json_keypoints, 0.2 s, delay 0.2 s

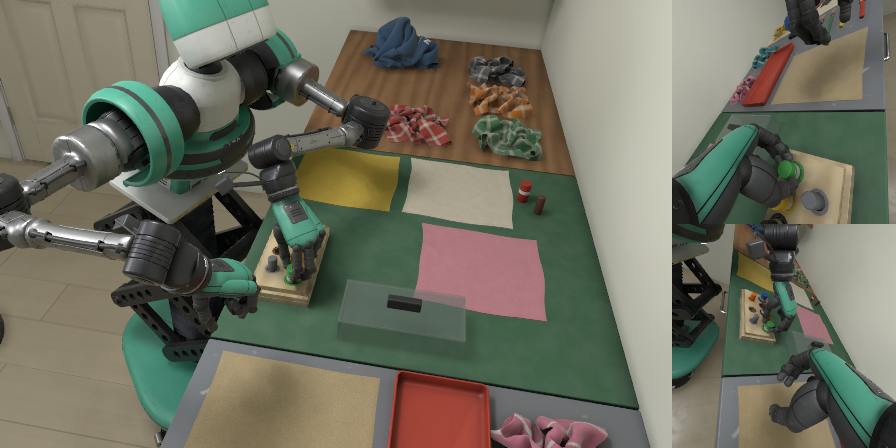R 446 -398 977, 0 1 -100, 24 97 1, 33, tips 15 23 125, 23 71 126, 6 71 125, -10 40 66, -21 39 59. L 424 -181 898, 0 0 -100, -91 40 0, 21, tips 15 -27 124, 24 -62 125, 6 -63 125, -10 -43 56, -22 -42 51. Base. Camera 889 -875 1643, -38 70 -60, 86 51 5
{"right": {"points": [446.6, -398.8, 1097.3, 440.0, -423.8, 977.1, 452.7, -372.0, 977.5], "thumb": [14.8, 22.6, 124.7], "index": [23.3, 71.1, 125.5], "middle": [6.0, 70.7, 125.5], "ring": [-9.8, 40.3, 66.1], "little": [-21.1, 38.9, 59.4]}, "left": {"points": [423.7, -180.6, 1018.5, 405.1, -172.5, 898.4, 442.7, -189.1, 898.5], "thumb": [15.3, -26.5, 124.1], "index": [23.8, -61.9, 125.2], "middle": [6.4, -63.4, 124.9], "ring": [-10.5, -43.3, 55.7], "little": [-22.0, -41.5, 50.8]}, "base": [0.0, 0.0, 0.000]}

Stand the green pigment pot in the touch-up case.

{"right": {"points": [446.7, -398.9, 1097.4, 440.1, -423.9, 977.2, 452.9, -372.0, 977.6], "thumb": [14.7, 22.7, 124.7], "index": [23.3, 71.0, 125.5], "middle": [6.0, 70.6, 125.5], "ring": [-9.9, 40.6, 65.7], "little": [-21.0, 39.6, 58.6]}, "left": {"points": [423.8, -180.4, 1017.6, 399.3, -169.6, 897.5, 448.6, -191.4, 897.6], "thumb": [15.3, -21.3, 124.1], "index": [23.8, -69.7, 125.2], "middle": [6.4, -70.0, 124.9], "ring": [-10.5, -42.3, 57.7], "little": [-21.3, -40.6, 51.4]}}
